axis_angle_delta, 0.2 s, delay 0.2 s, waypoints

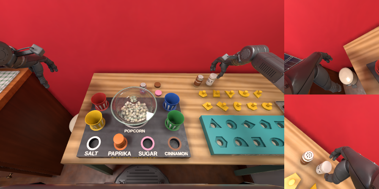R 618 -443 986, 0 0 -100, 100 9 0, 52, tips 15 13 124, 24 80 126, 6 80 126, -10 41 65, -21 39 59. L 451 399 1109, 0 0 -100, -99 -17 0, 86, tips 15 3 125, 24 -98 125, 6 -97 125, -10 -40 66, -21 -39 59. Base. Head 0 52. Camera 68 0 1472, 62 0 -79, 0 -100 0

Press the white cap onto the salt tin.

right position: -3.5 -0.1 0.0; gripper: 5.2; thumb: 0.0 0.0 0.0; index: 0.1 0.0 0.0; middle: 0.0 0.0 0.0; ring: 0.0 -0.1 0.1; little: 0.0 0.0 0.0
left position: 0.0 0.0 0.0; rotation: 0.34 -0.62 -0.71 0.3; gripper: 8.5; thumb: 0.0 -0.1 0.0; index: 0.0 0.0 0.0; middle: 0.0 0.0 0.0; ring: 0.0 0.0 0.0; little: 0.0 0.0 0.0
base: 0.0 0.0 0.0
head: 0.0 -0.9
